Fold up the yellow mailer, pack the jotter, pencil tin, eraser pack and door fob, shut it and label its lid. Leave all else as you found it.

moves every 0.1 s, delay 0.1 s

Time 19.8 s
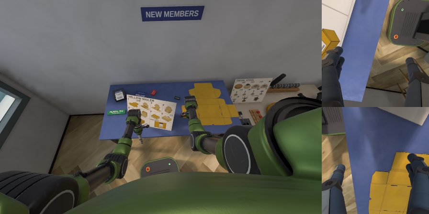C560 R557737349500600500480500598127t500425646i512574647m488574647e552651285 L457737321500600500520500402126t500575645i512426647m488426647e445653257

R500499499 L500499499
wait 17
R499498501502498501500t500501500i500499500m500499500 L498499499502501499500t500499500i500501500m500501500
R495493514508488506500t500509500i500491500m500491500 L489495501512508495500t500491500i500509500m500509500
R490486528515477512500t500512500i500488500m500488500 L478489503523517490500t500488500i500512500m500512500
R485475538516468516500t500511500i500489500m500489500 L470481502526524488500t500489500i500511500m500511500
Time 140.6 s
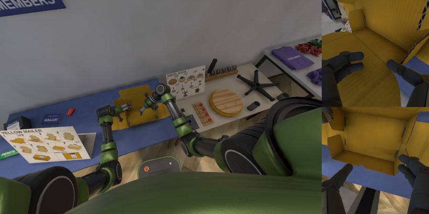C560 R477689350476597492588525540097t500442646i512556646m488556647e540651284 L436700363560554559434575497042t500530630i512471630m488471630e439655248

R512500503463535506500
R512502504463534507500
R512504505463532507500
R511507506462531508500
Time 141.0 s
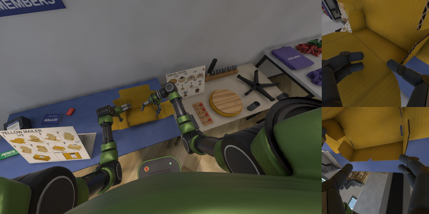C560 R480689350462586466592538492097t500442646i512556646m488556647e543651285 L436700363560554559434575497043t500530630i512471630m488471630e439655248

R511509508462531509500
R512511510462530510500
R512513511462530511500
R511515512461529512500
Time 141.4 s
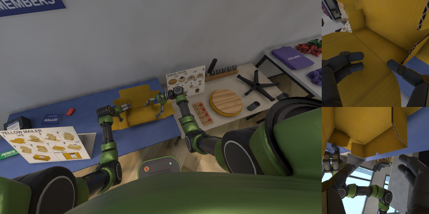C560 R484692353434555450572528436097t500442646i512556646m488556647e547651286 L436700363560554559434575498043t500531630i512471630m488471630e439655248

R510517513461529512500 Lt500510502
R509516514465526511500
R507514512471521510500 Lt500509502
R505510509481514507500
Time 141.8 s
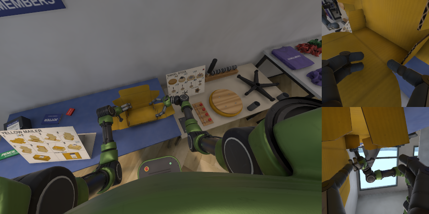C560 R487696357413524457545503411097t500442646i512556646m488556647e549651286 L436700363560554559434575498043t500531630i512471630m488471630e439655248

hold
R500502501497503501500
R499500499
R499500499
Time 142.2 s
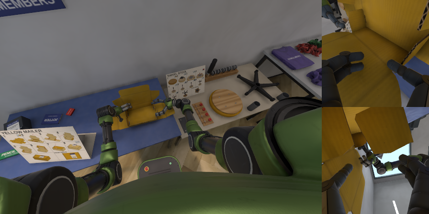C560 R488698360407511465534489406097t500442646i512556646m488556647e550651286 L436700363560554559434575498043t500531629i512471630m488471630e439655248

hold
R499502500t500505500i500495500m500495500
R497505501500501499500 Lt500508503
R495508501t500505500
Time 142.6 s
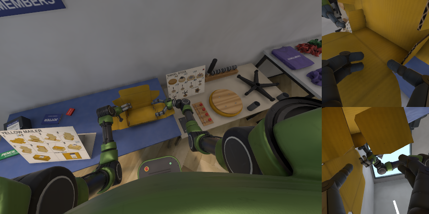C560 R488699360407512465533489406091t500446646i512553646m488553646e550651286 L436700363560554559434575498043t500531629i512471630m488471630e439655248

R493509502500502499500t500508500i500494500m500494500
R494510502498501499500t500503500i500496500m500496500
R497511502495501497500t500507500i500493500m500494500
R499510502494500496500t500516499i500487500m500487500
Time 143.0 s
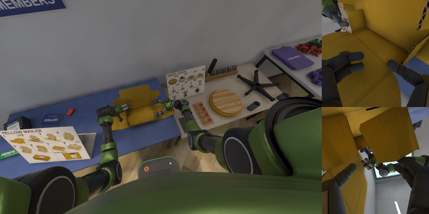C560 R486703361407512467532486406080t500451646i512548646m488548646e549651288 L436700363560554559434575498042t500530630i512471630m488471630e439655248

R500508501496500496500t500504500i500496500m500496500
R499506501498500497500t500513498i500489499m500489499
R499506500499500497500t500519496i500484498m500485498
R499508500499499497500t500527492i500477495m500478495
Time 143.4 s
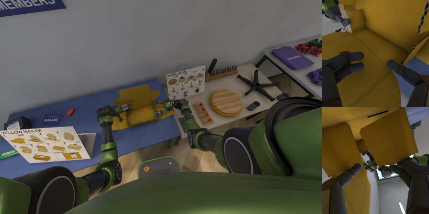C560 R486704362407515466531483407052t500467644i512536646m488535646e549650290 L436700364560554559434575498043t500531630i512471630m488471630e439655249

R498509499499499497500t500522492i500481495m500482495
R497509498499500498500t500512493i500488495m500489495
R496509497499500498500t500481499i500507492m500507493
R496509497500500498500t500482493i500510487m500511490 Lt500508502
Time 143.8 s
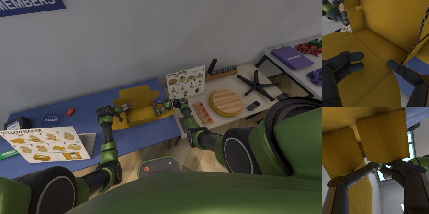C560 R485705363408517466531480407015t500487636i512520641m488518640e548650291 L436700363560554559434575498043t500531630i512471630m488471630e439655249

R496510497501501498500t500481494i500513487m500513492
R496511498t500496493i500502491m500498495
R496512498501501499500t500490497i500504495m500502498 Lt500507502
R497513499501500499500t500491500i500499499m500498499
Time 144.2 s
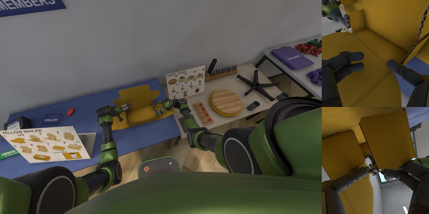C560 R484706364408519467529479407033t500478626i512529625m488526631e548650291 L436700364560554559434575498043t500531630i512471630m488471630e439655249

R498514498501500499500t500489502
R499514498502500499500t500492505i500502504
Rt500497504i500499505m500497499 Lt500506501
Rt500500503i500496504m500495498 L501504500
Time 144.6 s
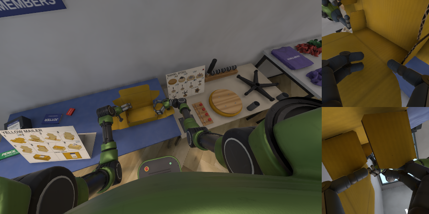C560 R484707365408522467529478407034t500479624i512532626m488527631e548650292 L436700364560554559434575499043t500531630i512471630m488471630e439655250

Rt500500502i500494502m500495498 L501498501
Rt500496503m500498499 L501492501
Rt500493504i500497501m500501501 L500487501t500504501
R499513492t500492504i500497501m500502501 L489489497497500501500t500499500
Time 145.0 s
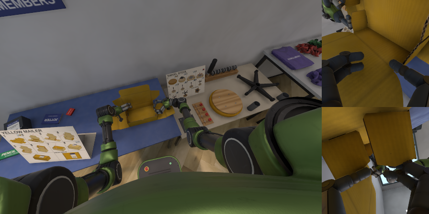C560 R484707365408522467528478407026t500483624i512529629m488523629e548650292 L437698363561554558435576498048t500536631i512471630m488471630e439655249

Rt500491504m500503501 L469498488490501505500t500495499
Rt500491504i500498501 L451508480484502508500t500495499
Ri500499501 L442513476481503508500t500496499
L441517475480504507500
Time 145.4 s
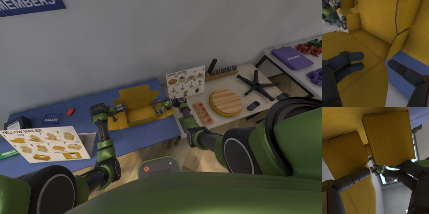C560 R484707365408522467528478407028t500482625i512529629m488525630e548650292 L423699357557566548430570488044t500531630i512471630m488471630e436654253

L441519475479505506500
L443524474479507504500
Rt500491504 L446528473480508501500
L455530475483508497500
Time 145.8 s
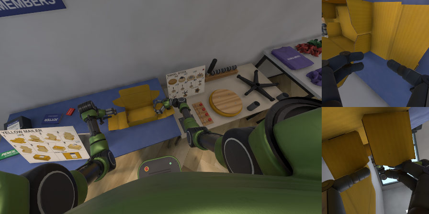C560 R484707365408522467528478407028t500482625i512529629m488525630e548650292 L402708347557578526425562477043t500531630i512471630m488471630e427650263

Rt500491505m500501501 L468530479488507494500
L482523486493505494500
Ri500500501 L492513493
hold
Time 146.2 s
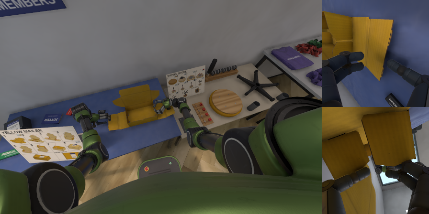C560 R484707365408522467528478407029t500482625i512529629m488526631e548650292 L394716340564576513428565475043t500531630i512471630m488471630e420647269

L500501501
hold
hold
L507507503504500500500
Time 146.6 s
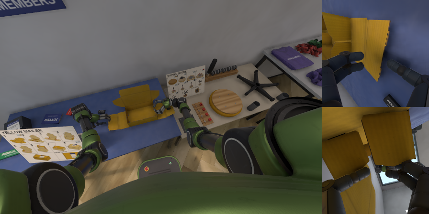C560 R484707365408522467528478407029t500482625i512529629m488526631e548650292 L393716340563576513428564475043t500531630i512471630m488471630e420647269

L515513505507500499500
L525511506507500497500
L529501508505500495500
L524486505505500495500
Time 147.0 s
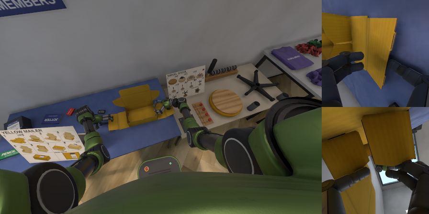C560 R484707365408522467528478407029t500482625i512529629m488526631e548650292 L401719343566573518430568480043t500531630i512471630m488471630e423649266

L518474502505500495500
L515467500506500495500
L515466500505500495500
L517467501505500494500
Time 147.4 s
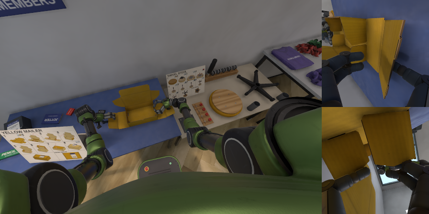C560 R484707365408522467528478407029t500482625i512529629m488526631e548650292 L406710343569569523433573484043t500531630i512471630m488471630e426650262

L519468502505501493500
L522469503506501491500
L524472504506501489500t500498499
L527475505506501487500
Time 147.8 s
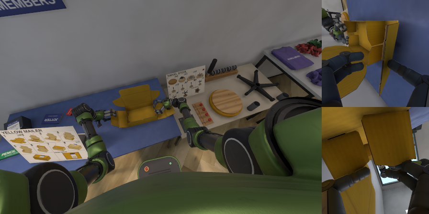C560 R484707365408522467529478407029t500482625i512529629m488526631e548650292 L415697344576559527441580491043t500531630i512471630m488471630e429652258

L529478505505502487500
L532481506505502487500
L533485506504501486500
L535490507504501485500t500499500
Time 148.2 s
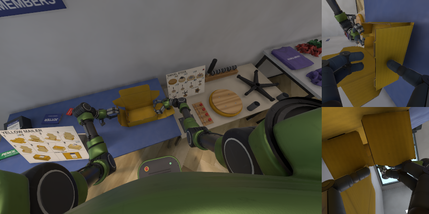C560 R484707365408522467529478407029t500482626i512529629m488526631e548650292 L426689346585544529455589497042t500530629i512471630m488471630e431653257

L536495508504502484500
L537502509504502484500
L534506508504502484500t500500501
L517509504504501487500t500501501
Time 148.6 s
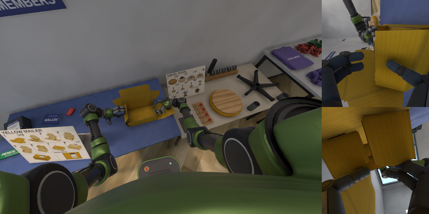C560 R484707365408522467529478407029t500482626i512529629m488526631e548650292 L439688348592525529473596503041t500529629i512471630m488471630e433653256

L499509500503501490500t500502501i500499500m500499500
L486509497502500493500t500503501
L483509496502500494500t500505501i500498500m500498500
L483511496502500495500t500505501
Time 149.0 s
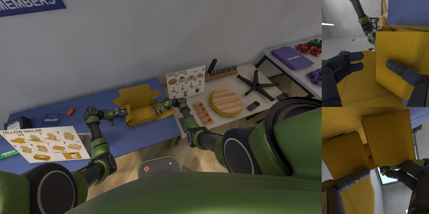C560 R484707365408522467529478407029t500482626i512529629m488526631e548650292 L437691347595514529483598506043t500530629i512470630m488470630e430652258

L486513496502500497500t500506501i500498500m500498500
L489516497503500499500
L493518498503500502500t500505501
L498520499503500505500t500505501
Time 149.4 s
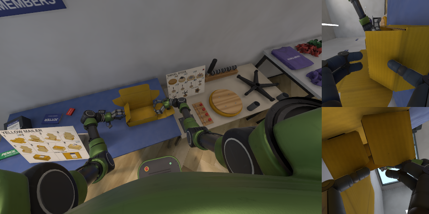C560 R484707365408522467529478407029t500482626i512529629m488526631e548650292 L432695346595511529486599510046t500531629i512468630m488468630e429652259

L501520500502499508500
L503514500
Lt500503501
L502502501500500501500t500501501
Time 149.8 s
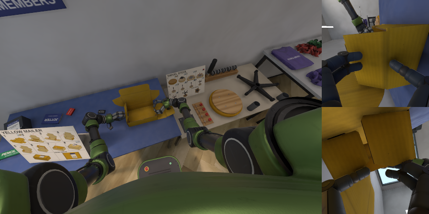C560 R484707365408522467529478407029t500482626i512529629m488526631e548650292 L432700346594517530479597512050t500535630i512468630m488468630e429652258

hold
Lt500500501
hold
L502502501t500498500i500501500m500501500
L504507502499500503500
L506513502498499506500
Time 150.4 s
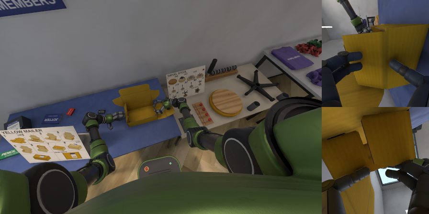C560 R484707365408522467529478407029t500482626i512529629m488526631e548650292 L432701346594518530478597512049t500534630i512469630m488469630e430652257

L507517502499498510500t500497499i500502500m500502500
L508517502500497513500t500500501i500501500m500501500
L509514502498497516500t500497499i500503499m500502499
L509511503496496519500t500494499i500506499m500505499
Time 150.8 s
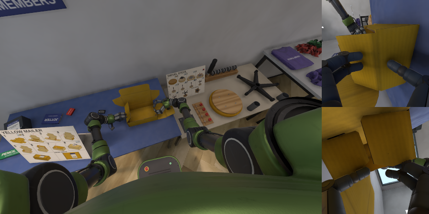C560 R484707365408522467529478407029t500482626i512529629m488526631e548650292 L433706346590530532465593510044t500530628i512468630m488470630e433653254

L509509503494496520500t500492497i500509498m500507498
L508508503494495521500t500497499i500507499m500503499
L508507503494495520500t500500501i500506500m500500501
L507507503494495521500m500499501
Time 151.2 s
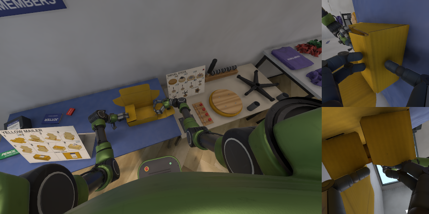C560 R484707365408522467529478407029t500482626i512529629m488526631e548650292 L435709347580550533446584503036t500525626i512470629m488475629e437654251

L506507504494496521500t500500502m500500501
Rt500491503 L505507504494496521500t500499501
L504506504494495520500
L504506503494495520500
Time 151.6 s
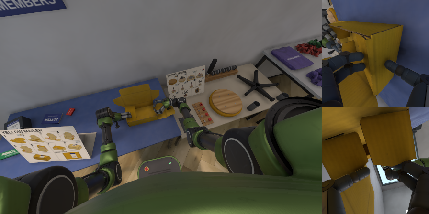C560 R484707365408522467529478407029t500482626i512529629m488526631e548650292 L436711347562571533426567494036t500526628i512471630m488474630e440655249

L503505503494495521500t500499500i500504500m500501500
L502505503494496521500t500498500
L501506503494496521500m500502500
L501507503494495521500i500503500
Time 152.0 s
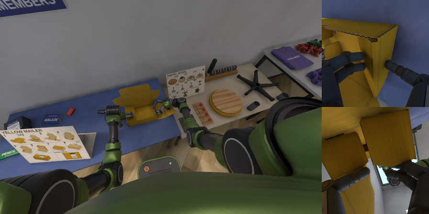C560 R484707365408522467529478407029t500481626i512529629m488526631e548650292 L436713348537588530411543484034t500525628i512473630m488475630e442655250

L501507503494495521500t500498500i500503500
L501508503494495521500
L500508503495496520500t500498500i500503500m500501500
L500510503495496518500t500497499i500503500m500502499
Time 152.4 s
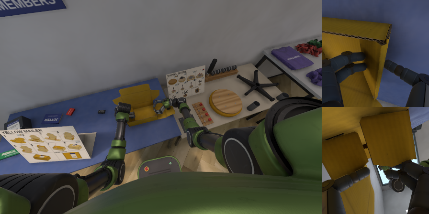C560 R484707365408522467529478407029t500481626i512529629m488526631e548650292 L435715348512596524404518476031t500524628i512474630m488477630e444654254

L499513502497498512500t500496499i500504500
L498516501499499505500t500496499m500503499
L497514500504500500500t500495499i500504500
L496509500508501497500t500495499i500504500m500503500
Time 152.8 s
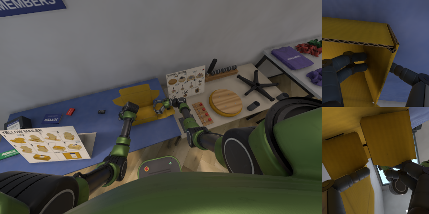C560 R484707365408522467529478407029t500482626i512529629m488526631e548650292 L434718348498598521404504474028t500522627i512477630m488479629e445654256

L496505499511502496500t500495499i500504500m500503500
L496503500511502496500t500495498i500505499m500504499
L497502500511502497500t500495499i500505499m500504499
L498501501511502499500t500495499i500506499m500505499
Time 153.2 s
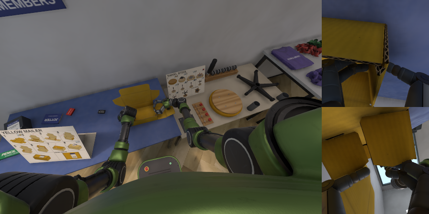C560 R484707365408522467529478407029t500482626i512529629m488526631e548650292 L433720348504594534403512477019t500517626i512480630m488482629e443655248

L498500501511501500500t500495499m500505499
L498500500510501499500t500495498i500507498m500506498
L498499501508503495500t500494498i500508497m500507497
L499499501506505491500i500508497m500507497
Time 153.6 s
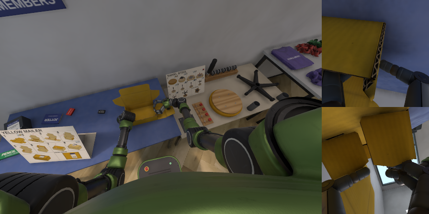C560 R484707365408522467529478407029t500482626i512529629m488526631e548650292 L433720348505590544403515480015t500515626i512482630m488483630e443655242

L498498500505506489500t500494498i500509497m500508497
L498498500505506488500t500493497i500509496m500508496
L498499500505507487500t500493497i500510495m500509495
L498499500504507487500t500493497i500511494m500511494
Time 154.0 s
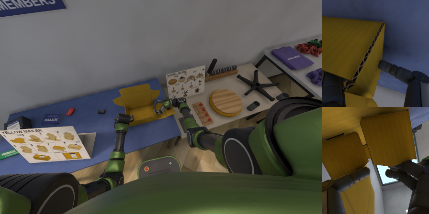C560 R484707365408522467529478407029t500482625i512529629m488526631e548650292 L433719348520584550405530489012t500512625i512483631m488484630e443656237

L498499500504507487500i500512494
L499499501503505489500m500512493
L499500501501501498500t500493498i500513493m500513492
L500500501498496507500
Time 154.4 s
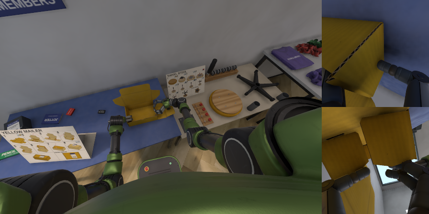C560 R484707365408522467529478407029t500482625i512529629m488526631e548650292 L433719348534579551409542496011t500512625i512483632m488484632e443656236

L500500501496493514500i500514491m500513491
L500501501496492514500
L499501501497495510500t500490496i500515491m500514491
L499501501499498504500
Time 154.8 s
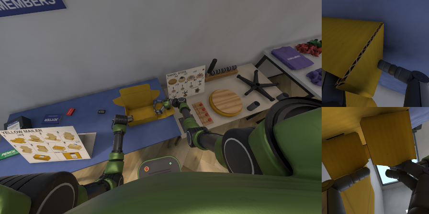C560 R484707365408522467529478407029t500482625i512529629m488526631e548650292 L433719348518585550405528488009t500511626i512485631m488486630e443656238

hold
hold
hold
hold
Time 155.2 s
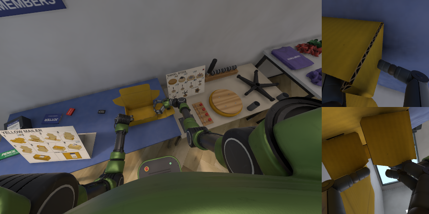C560 R484707365408522467529478407029t500482625i512529629m488526631e548650292 L432719348516585550404526487008t500511626i512486630m488487630e443656238

R498505494502500505500
R496496494503499508500t500490504m500501500
R495488495504499510500t500490504m500502500
R497482497504499511500
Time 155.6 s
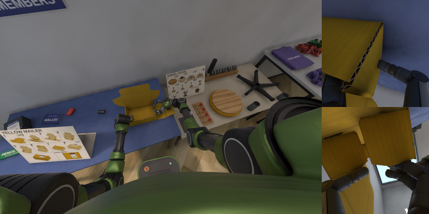C560 R483705363408519466530480407035t500476628i512528630m488526631e548650290 L432719348516585550404526487007t500511626i512486630m488487630e443656237

R508483501503500508500t500496501
R522488504
R531493507t500499500
R531494506503499500500t500505500i500496501m500496500
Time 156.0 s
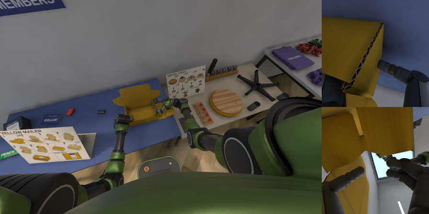C560 R487700364407512466532485406041t500470630i512528630m488528631e550650290 L433719347516585550404526487007t500511626i512486630m488487630e443655236

R519495495516492496500t500512500i500488501m500488500
R504495482530485492500t500512500i500488500m500488500
R493494474540479490500t500502499i500498499m500498499
R489493474542477489500t500507496i500494497m500494497
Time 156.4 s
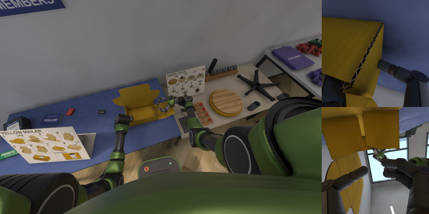C560 R493699361412526461542504409021t500481630i512519631m488518631e550651286 L432720347516585550404526487007t500511626i512486630m488487630e443655236

R487493477542475489500t500502499i500498499m500498499 Lt500491497m500513491
R486494481542474489500t500509497i500493498m500493498
R485495485541473490500t500512494i500491497m500491497
R484495487540473491500t500500502i500499501m500499501
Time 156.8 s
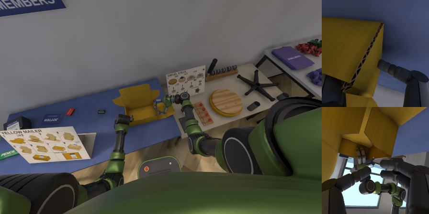C560 R490698354429556458566535434014t500484627i512516629m488515629e549652282 L433719347516585550404526487007t500511626i512486630m488487630e443655236

R483495489540472492500t500500502i500499501m500499501
R482496490540471492500t500493505i500503503m500504503
R481496493539470493500
R481497494538469494500 Lt500492497i500512492
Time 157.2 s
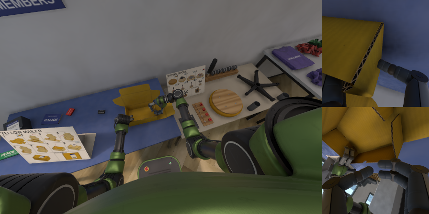C560 R483697350452584475587547490010t500486629i512513630m488513630e546653278 L433720347516585550404526487007t500511626i512486630m488487630e443655236

R480498496538468495500
R480499497537467496500
R479499499537466497500
R479499500536465498500
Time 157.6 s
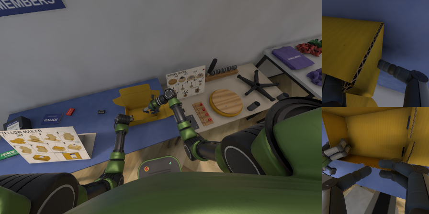C560 R476696350462593501583533545013t500484630i512514631m488514631e544653277 L433720347516585550404526487007t500511626i512486630m488487630e443655236

R479499501535465499500
R478500502534464499500
R478501503533463500500
R477501504532462500500
